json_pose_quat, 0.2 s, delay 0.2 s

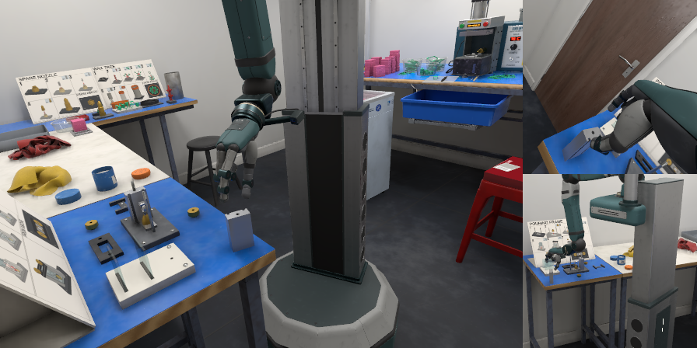R 541 42 910, 38 5 -92, 93 1 38, 37, tips 15 11 124, 15 82 125, 7 43 74. Base. Camera 969 345 1164, -80 -46 -39, -46 88 -10
{"arm": {"position": [0.541, 0.042, 0.910], "rotation": [0.120, 0.687, 0.700, 0.153], "gripper": 0.037, "thumb": [0.015, 0.011, 0.124], "index": [0.015, 0.082, 0.125], "middle": [0.007, 0.043, 0.074]}, "base": [0.000, 0.000, 0.000]}

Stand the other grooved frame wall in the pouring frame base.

{"arm": {"position": [0.541, 0.037, 0.909], "rotation": [-0.041, 0.806, 0.522, 0.277], "middle": [0.007, 0.044, 0.074]}}
